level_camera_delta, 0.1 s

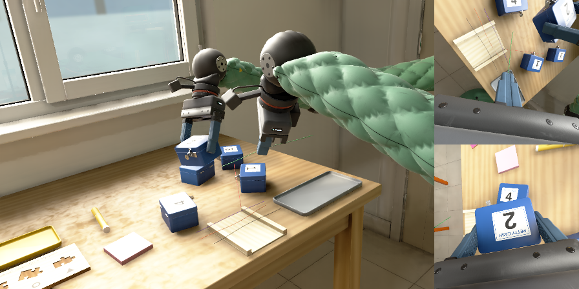R -74 286 813, -22 86 -46, -71 19 68, 90. L 70 250 676, -18 87 46, 7 -46 89, 0. Camera 448, -3 33 94, 100 9 0

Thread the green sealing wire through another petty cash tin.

R527490495494481494490 L495483510516517502500
